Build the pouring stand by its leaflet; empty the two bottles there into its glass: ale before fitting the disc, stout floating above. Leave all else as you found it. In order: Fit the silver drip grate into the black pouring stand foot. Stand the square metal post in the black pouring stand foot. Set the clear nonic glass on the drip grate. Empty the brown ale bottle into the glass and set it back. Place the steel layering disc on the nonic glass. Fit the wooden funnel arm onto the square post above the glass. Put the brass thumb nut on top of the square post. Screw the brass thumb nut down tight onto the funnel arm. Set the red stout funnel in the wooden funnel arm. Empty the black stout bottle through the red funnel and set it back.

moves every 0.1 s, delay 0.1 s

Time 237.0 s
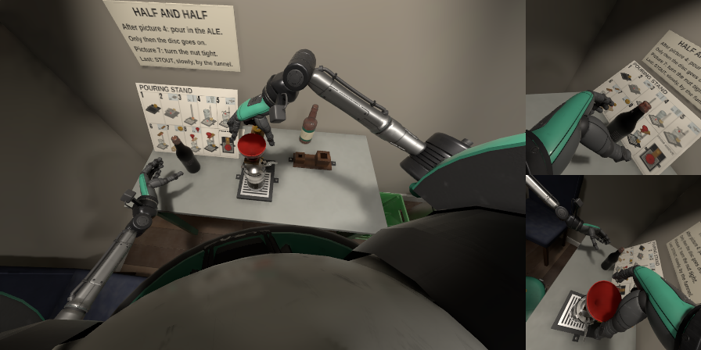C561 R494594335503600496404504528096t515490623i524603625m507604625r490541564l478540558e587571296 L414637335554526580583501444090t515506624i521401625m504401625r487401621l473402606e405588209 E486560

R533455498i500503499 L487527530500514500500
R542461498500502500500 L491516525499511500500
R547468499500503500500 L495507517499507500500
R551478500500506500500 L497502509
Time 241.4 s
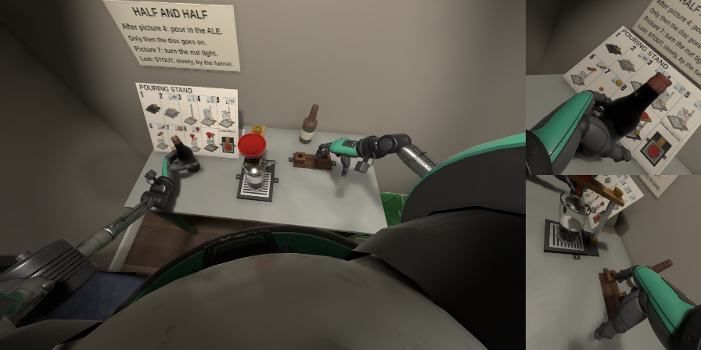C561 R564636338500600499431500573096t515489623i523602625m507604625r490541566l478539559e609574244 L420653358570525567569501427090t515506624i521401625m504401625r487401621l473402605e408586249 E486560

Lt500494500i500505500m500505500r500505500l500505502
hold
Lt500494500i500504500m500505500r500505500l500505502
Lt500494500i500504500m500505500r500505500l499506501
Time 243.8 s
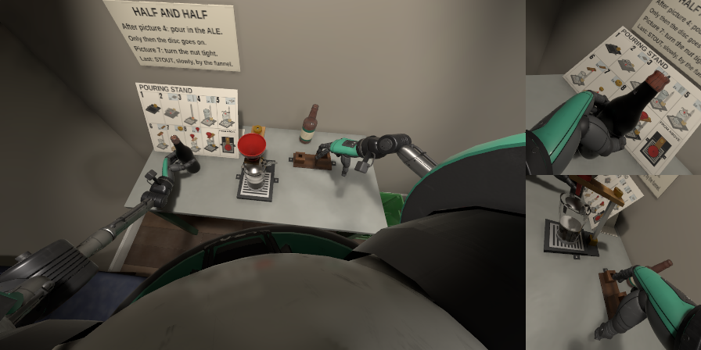C561 R564636338500600499431500573096t515489623i523602625m507604625r490541566l478539559e609574244 L420653358570525567569501427049t516484624i521421626m504420625r488418621l473413610e408586249 E486560

hold
hold
hold
hold
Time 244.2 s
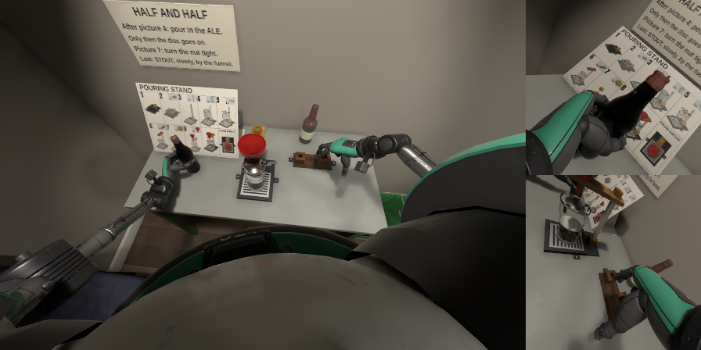C561 R564636338500600499431500573096t515489623i523602625m507604625r490541566l478539559e609574244 L420653358570525567569501427049t516484624i521421626m504420625r488418621l473412610e408586249 E486560

hold
Lt500465491m501513497r500506500l500499500
hold
hold
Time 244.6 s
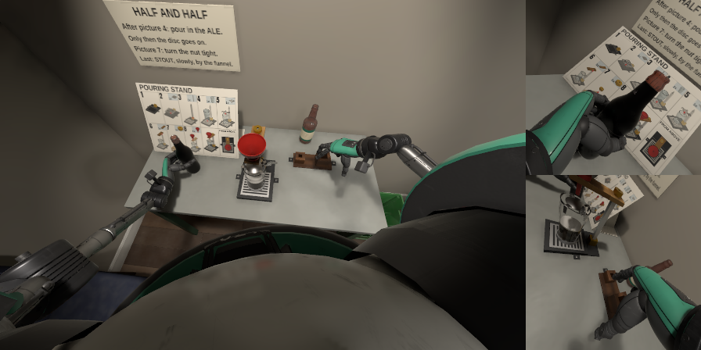C561 R564636338500600499431500573096t515489623i523602625m507604625r490541566l478539559e609574244 L420653358570525567569501427049t516484624i521421626m504420625r487418621l473412610e408586249 E486560

hold
hold
L500494500
L500486500500501501500
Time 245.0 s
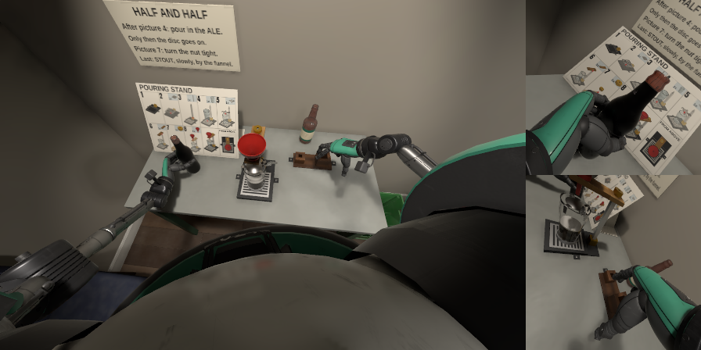C561 R564636338500600499431500573096t515489623i523602625m507604625r490541566l478539559e609574244 L420653358570525567569501427049t516484624i521421626m504420625r487418622l473411609e408586249 E486560

L502474499502502504500
L506466498503503509500
L510460496505503513500
L513457496506504516500
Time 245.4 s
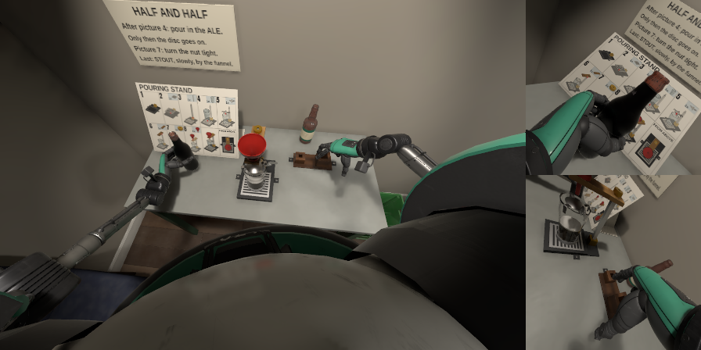C561 R564636338500600499431500573096t515489623i523602625m507604625r490541566l478539559e609574244 L421645357570529566567506426049t515484624i521421626m504420625r487418622l473411609e402585241 E486560

L516457496507505517500
L518457497507505517500
L521457496507505517500
L523457496508505517500
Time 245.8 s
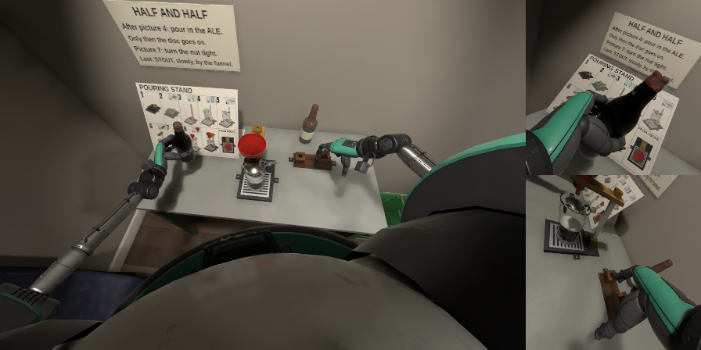C561 R564636338500600499431500573096t515489623i523602625m507604625r490541566l478539559e609574244 L427629356566539565559527424049t515484624i521421626m504420625r487418622l473411609e400586231 E486560

L525458496508505517500
L525460497507505518500
L526463497507505518500
L526466497507505517500
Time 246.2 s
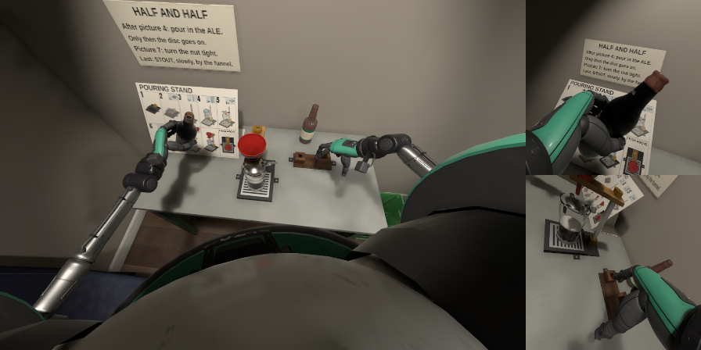C561 R564636338500600499431500573096t515489623i523602625m507604625r490541566l478539559e609574244 L437612354559548565544548424049t515484624i521422626m504420625r487418622l473411609e405590224 E486560

L527470497507505517500
L526473497507505518500
L526479497507505518500
L525484497507505517500
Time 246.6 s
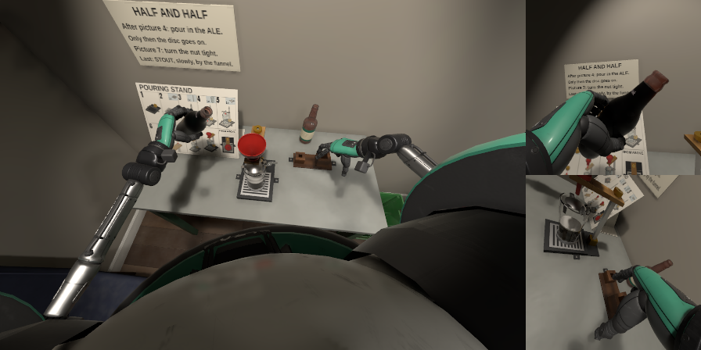C561 R564636338500600499431500573096t515489623i523602625m507604625r490541566l478539559e609574244 L447601353550556566525564427049t515484624i521422626m504420625r487418622l473411609e409592223 E486560

L524490498507505517500
L523496498507504518500
L520502498507504517500
L518506497506504515500
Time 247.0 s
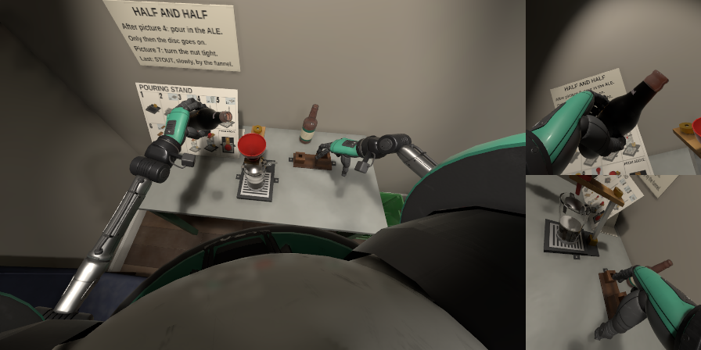C561 R564636338500600499431500573096t515489623i523602625m507604625r490541566l478539559e609574244 L456597353540560569503574433049t515484624i521422626m504420625r487418622l473411609e412594224 E486560

L512507498504504512500
L507506499503503507500
L502503499502501504500
L501501499
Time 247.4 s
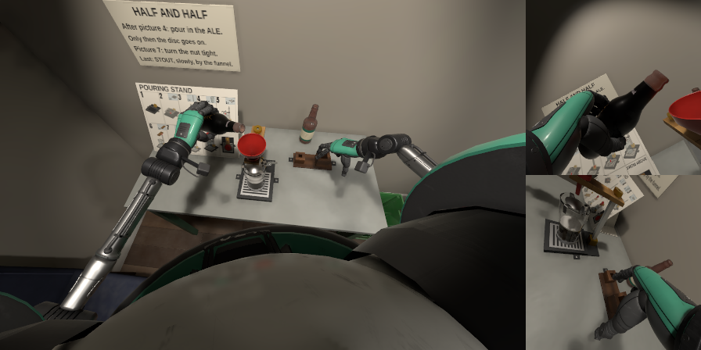C561 R564636338500600499431500573096t515489623i523602625m507604625r490541566l478539559e609574244 L461599352533562571488578438049t516485624i521422626m504420625r487418622l473411609e412594225 E486560

hold
hold
hold
hold
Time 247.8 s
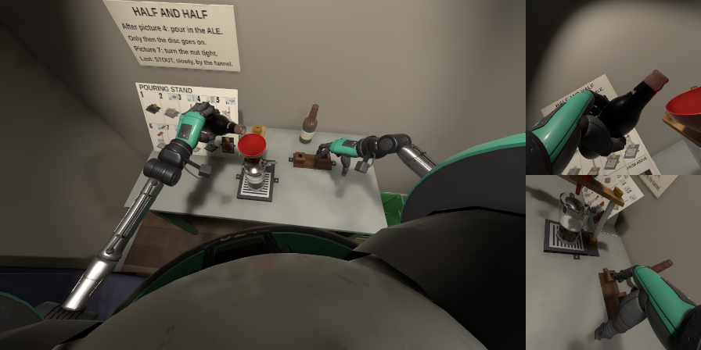C561 R564636338500600499431500573096t515489623i523602625m507604625r490541566l478539559e609574244 L462600352532562572486578439049t516485624i521422626m504420625r487418622l473411609e412594225 E486560

hold
hold
hold
hold
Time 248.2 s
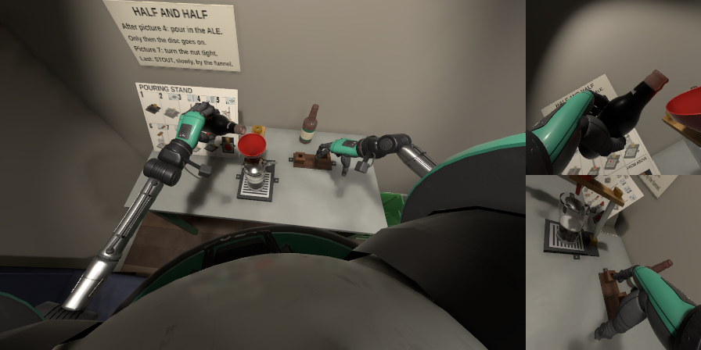C561 R564636338500600499431500573096t515489623i523602625m507604625r490541566l478539559e609574244 L462600352532562572486578439049t516485624i521422626m504420625r487418622l473411609e412594225 E486560

hold
hold
hold
hold
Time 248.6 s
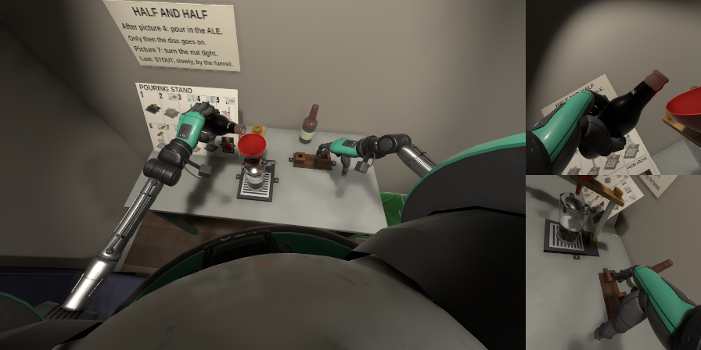C561 R564636338500600499431500573096t515489623i523602625m507604625r490541566l478539559e609574244 L462600352532562572486578439049t516485624i521422626m504420625r487418622l473411609e412594225 E486560

L500498500501500503500
L500498500503500506500
L500497500504500507500
L501497500504500507500
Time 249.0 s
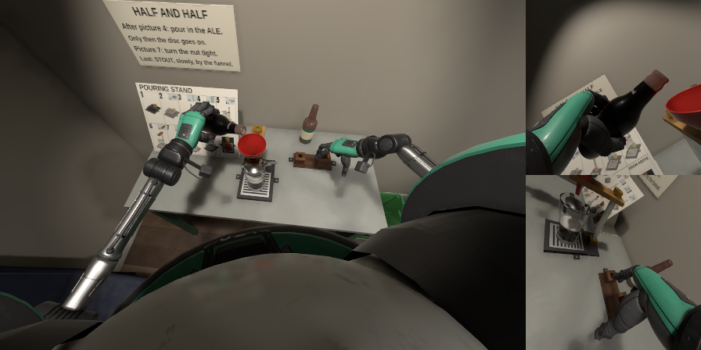C561 R564636338500600499431500573096t515489623i523602625m507604625r490541566l478539559e609574244 L462600352530561573483579441049t516485624i521422626m504420625r487418622l473411609e412594225 E486560

L501497500504500506500
L501498499503500505500
L501499499502500504500
L502499500502500503500
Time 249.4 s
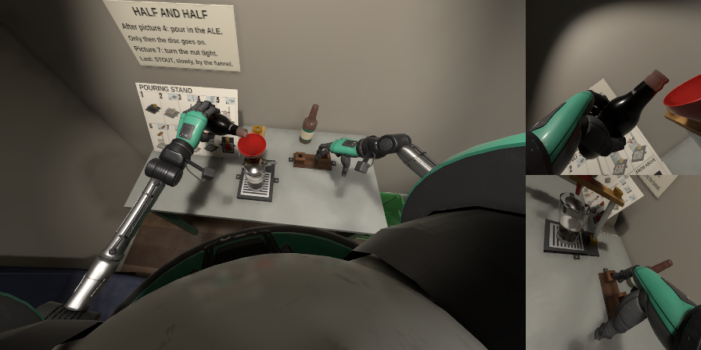C561 R564636338500600499431500573096t515489623i523602625m507604625r490541566l478539559e609574244 L462599352525560576477580445049t516485624i521422626m504420625r487418622l473411609e413594225 E486560

L502500500502500503500
hold
L501500499
hold
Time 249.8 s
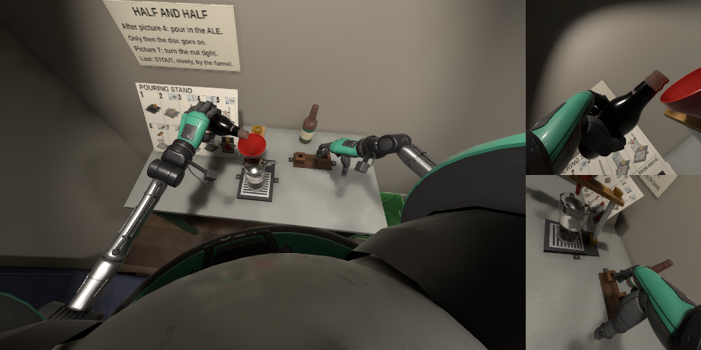C561 R564636338500600499431500573096t515489623i523602625m507604625r490541566l478539559e609574244 L462600353522559578474580446049t516485624i521422626m504420625r487418622l473411609e414595225 E486560

L500499499500500501500
hold
L500498500501500501500t500465491r501506499
L500498500
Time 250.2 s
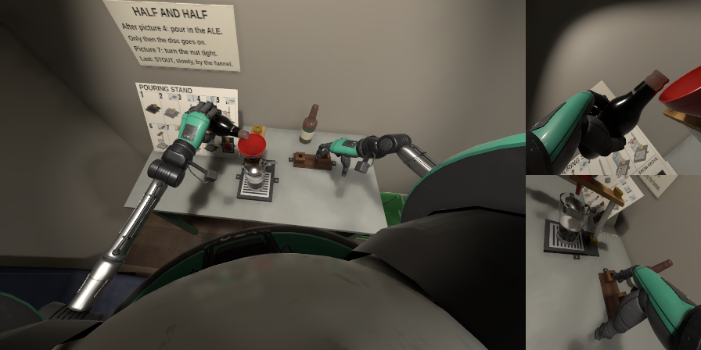C561 R564636338500600499431500573096t515489623i523602625m507604625r490541566l478539559e609574244 L462600353522559578473580446049t516485624i521422626m504420625r487418622l473411609e414595225 E486560

hold
hold
L500498499
L500498499500500501500
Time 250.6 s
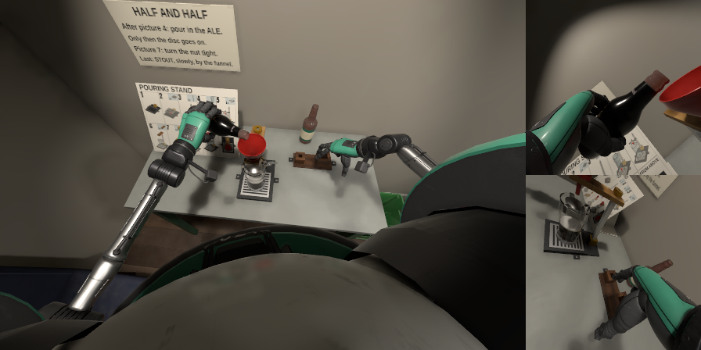C561 R564636338500600499431500573096t515489623i523602625m507604625r490541566l478539559e609574244 L462600353522559578473580447049t515485624i521422626m504420625r487418622l473411609e414595225 E486560

hold
hold
hold
L500498500501500501500
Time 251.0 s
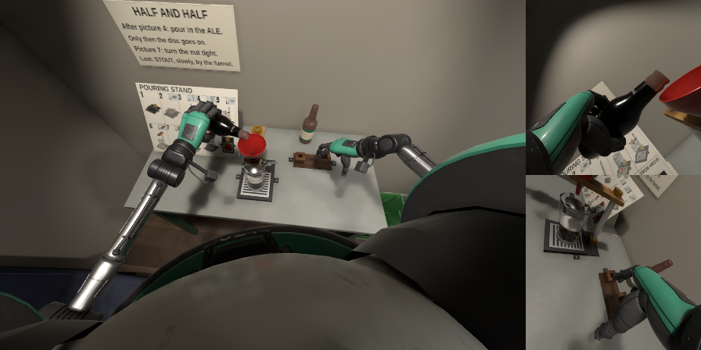C561 R564636338500600499431500573096t515489623i523602625m507604625r490541566l478539559e609574244 L462599353521559578472580447049t515485624i521422626m504420625r487418622l473411609e414595225 E486560

hold
hold
L499498499
hold
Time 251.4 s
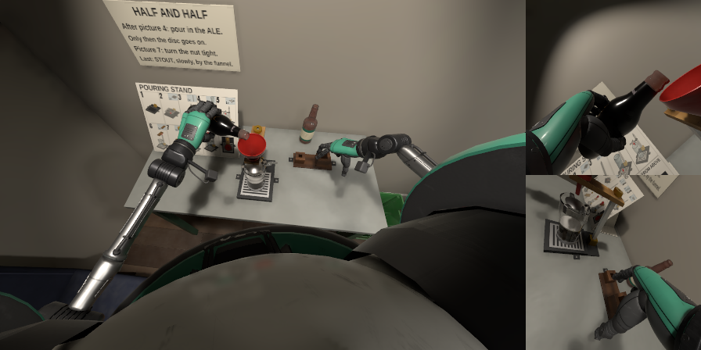C561 R564636338500600499431500573096t515489623i523602625m507604625r490541566l478539559e609574244 L462599353521558578472580448049t515485624i521422626m504420625r487418622l473411609e414595225 E486560

hold
L500499499500500501500
hold
hold
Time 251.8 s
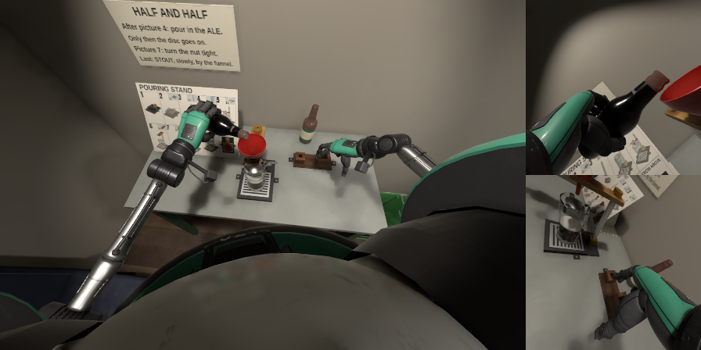C561 R564636338500600499431500573096t515489623i523602625m507604625r490541566l478539559e609574244 L462599353521558578471580448049t515485624i521422626m504420625r487418622l473411609e414595225 E486560

L500498500501500501500
hold
hold
Lt503463489r500505499
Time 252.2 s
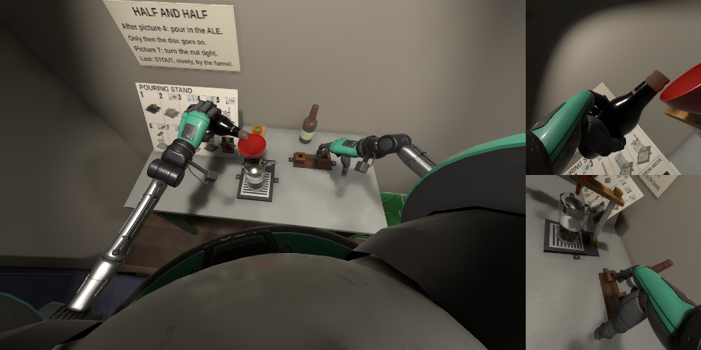C561 R564636338500600499431500573096t515489623i523602625m507604625r490541566l478539559e609574244 L462599353520558579471580448049t515485624i521422626m504420625r487418622l473411609e414595225 E486560

hold
hold
L501498499
hold
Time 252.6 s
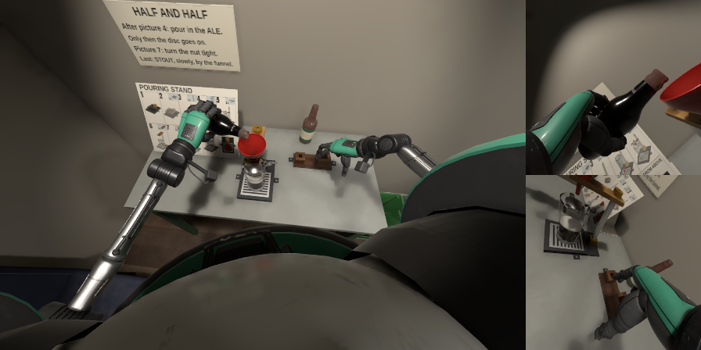C561 R564636338500600499431500573096t515489623i523602625m507604625r490541566l478539559e609574244 L462599353520558579471580448048t517484624i521421626m504420625r487419622l473411609e414595225 E486560

hold
hold
hold
hold
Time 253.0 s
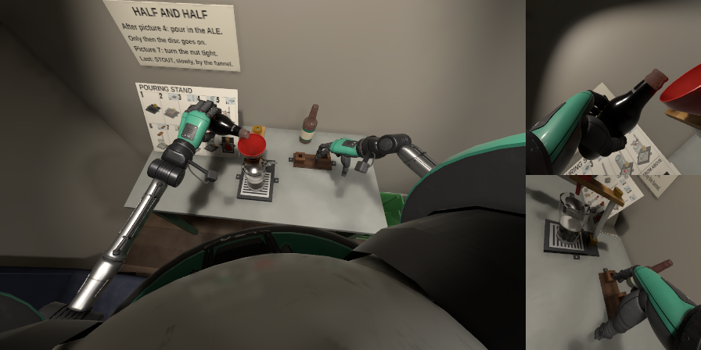C561 R564636338500600499431500573096t515489623i523602625m507604625r490541566l478539559e609574244 L462599353520558579471580448048t517484624i521421626m504420625r487419622l473411609e414595225 E486560

hold
hold
hold
hold
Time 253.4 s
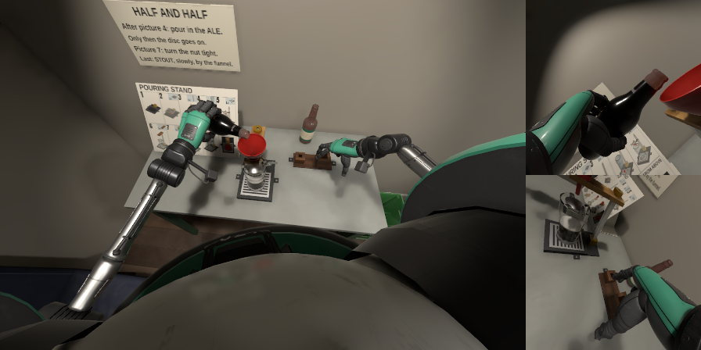C561 R564636338500600499431500573096t515489623i523602625m507604625r490541566l478539559e609574244 L462599353520558579471580448048t517484624i521421626m504420625r487419622l473411609e414595225 E486560

hold
L499498500500500501500
hold
hold
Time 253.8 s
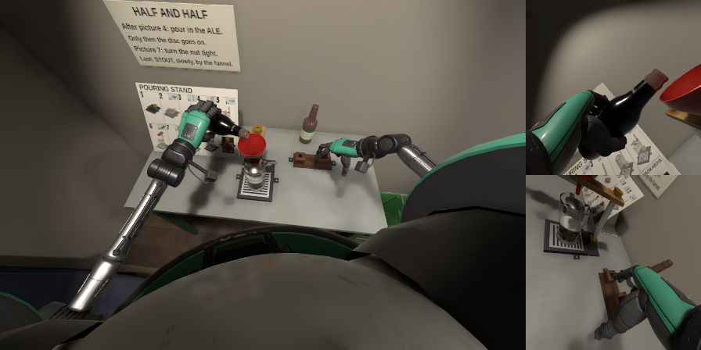C561 R564636338500600499431500573096t515489623i523602625m507604625r490541566l478539559e609574244 L462599353520558579470580448048t517484624i521421626m504420625r487419622l473411609e414595225 E486560

hold
hold
hold
hold
